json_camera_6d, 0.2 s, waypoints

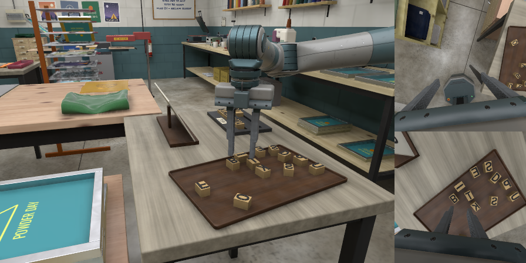R 110 49 697, 1 93 36, 95 10 -30, 41. L 365 20 345, 1 94 35, -64 -27 72, 128. Base. Camera 361, -1 -94 -35
{"right": {"position": [0.110, 0.049, 0.697], "rotation": [0.318, -0.343, 0.884, 0.948, 0.100, -0.302], "gripper": 0.041}, "left": {"position": [0.365, 0.020, 0.345], "rotation": [-0.772, 0.231, -0.593, -0.636, -0.267, 0.724], "gripper": 0.128}, "base": [0.000, 0.000, 0.000]}

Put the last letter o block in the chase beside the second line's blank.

{"right": {"position": [0.100, 0.084, 0.623], "rotation": [0.408, -0.323, 0.854, 0.913, 0.139, -0.383], "gripper": 0.041}, "left": {"position": [0.365, 0.020, 0.345], "rotation": [-0.772, 0.230, -0.593, -0.636, -0.268, 0.724], "gripper": 0.128}, "base": [0.000, 0.000, 0.000]}
